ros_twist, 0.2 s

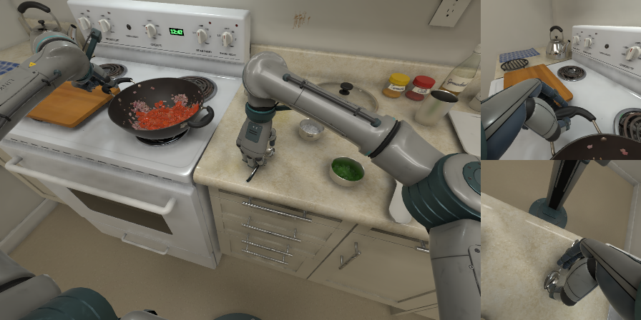R 527 57 30, 54 -19 -82, -77 27 -57, 41, tips 15 20 122, 21 75 123, 4 77 124, -12 75 120, -27 77 107. L 621 576 102, 56 -15 -81, -25 -97 0, 18, tips 16 -32 121, 25 -65 123, 4 -65 123, -8 -28 65, -17 -31 57. Camera 126 21 445, 64 17 -75, 26 -96 0

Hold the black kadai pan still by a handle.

right_twist: {linear: {x: -0.028, y: 0.044, z: -0.004}, angular: {x: 0.01, y: 0.00, z: 0.46}}
right_gripper: {position: 0.041}
right_thumb: {thumb_x: 0.000, thumb_y: 0.000, thumb_z: 0.000}
right_index: {index_x: 0.000, index_y: 0.000, index_z: 0.000}
right_middle: {middle_x: 0.005, middle_y: -0.002, middle_z: 0.001}
right_ring: {ring_x: 0.000, ring_y: 0.000, ring_z: 0.000}
right_little: {little_x: 0.000, little_y: 0.000, little_z: 0.000}
left_twist: {linear: {x: 0.000, y: 0.000, z: 0.000}, angular: {x: 0.00, y: 0.00, z: 0.00}}
left_gripper: {position: 0.004}
left_thumb: {thumb_x: -0.003, thumb_y: 0.007, thumb_z: 0.005}
left_index: {index_x: -0.003, index_y: -0.005, index_z: 0.005}
left_middle: {middle_x: 0.001, middle_y: -0.003, middle_z: 0.005}
left_ring: {ring_x: 0.000, ring_y: 0.000, ring_z: 0.000}
left_little: {little_x: 0.000, little_y: 0.000, little_z: 0.000}
